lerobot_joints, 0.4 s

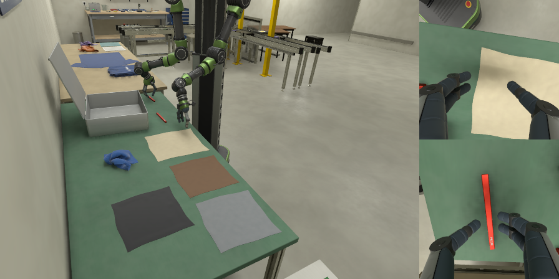R joints 74 -14 89 -21 -109 -33, 102 -428 35, 0 0 -100, 75 -66 0, 30, tips 0 -24 145, 12 23 147, -12 23 147. L joints -32 22 51 -42 -68 -91, 552 6 68, 0 0 -100, 73 68 0, 63, tips 0 41 145, 12 -39 146, -12 -40 147. Torso joints 816. Base. Camera 1940 466 817, -84 -18 -51, -23 97 4
{"right_j1.pos": 73.8, "right_j2.pos": -14.3, "right_j3.pos": 89.0, "right_j4.pos": -21.3, "right_j5.pos": -108.7, "right_j6.pos": -33.3, "right_grip.pos": 23, "right_thumb_x.pos": 0.0, "right_thumb_y.pos": -23.6, "right_thumb_z.pos": 145.3, "right_index_x.pos": 11.5, "right_index_y.pos": 23.0, "right_index_z.pos": 146.9, "right_middle_x.pos": -11.5, "right_middle_y.pos": 23.0, "right_middle_z.pos": 146.9, "left_j1.pos": -32.0, "left_j2.pos": 22.4, "left_j3.pos": 51.0, "left_j4.pos": -41.9, "left_j5.pos": -67.8, "left_j6.pos": -90.5, "left_grip.pos": 50, "left_thumb_x.pos": 0.0, "left_thumb_y.pos": 40.8, "left_thumb_z.pos": 145.2, "left_index_x.pos": 11.5, "left_index_y.pos": -39.3, "left_index_z.pos": 146.5, "left_middle_x.pos": -11.5, "left_middle_y.pos": -39.8, "left_middle_z.pos": 146.7, "t1.pos": 815.9, "forward.pos": 0.0, "left.pos": 0.0, "turn_left.pos": 0.0}

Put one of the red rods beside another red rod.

{"right_j1.pos": 73.1, "right_j2.pos": -13.2, "right_j3.pos": 84.9, "right_j4.pos": -21.0, "right_j5.pos": -105.6, "right_j6.pos": -31.6, "right_grip.pos": 24, "right_thumb_x.pos": 0.0, "right_thumb_y.pos": -23.9, "right_thumb_z.pos": 145.6, "right_index_x.pos": 11.5, "right_index_y.pos": 22.8, "right_index_z.pos": 146.9, "right_middle_x.pos": -11.5, "right_middle_y.pos": 22.8, "right_middle_z.pos": 146.9, "left_j1.pos": -32.0, "left_j2.pos": 22.4, "left_j3.pos": 51.0, "left_j4.pos": -41.9, "left_j5.pos": -67.8, "left_j6.pos": -90.5, "left_grip.pos": 50, "left_thumb_x.pos": 0.0, "left_thumb_y.pos": 41.4, "left_thumb_z.pos": 145.2, "left_index_x.pos": 11.5, "left_index_y.pos": -38.9, "left_index_z.pos": 146.4, "left_middle_x.pos": -11.5, "left_middle_y.pos": -39.4, "left_middle_z.pos": 146.6, "t1.pos": 815.9, "forward.pos": 0.0, "left.pos": 0.0, "turn_left.pos": 0.0}
